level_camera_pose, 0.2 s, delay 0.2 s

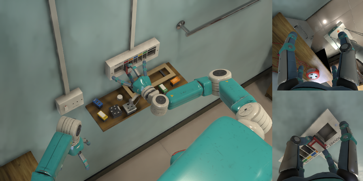R 32 1230 982, -58 1 82, 0 -100 1, 38, tips 0 -26 122, 76 0 122, 0 26 122, -81 0 120. L -172 1322 627, 0 100 0, 68 0 73, 126, tips 0 73 123, 73 0 123, 0 -73 123, -73 0 123. Base. Camera 1431, 4 81 58, 100 -5 0
R508808496442501582500400501038t500500500i500500500m500500500r500500500 L457830407500600500568500573126t500500500i500500500m500500500r500500500 B500500500

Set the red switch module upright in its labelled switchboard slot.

R506807498442501582500400501024t500525487m500465478r496500497
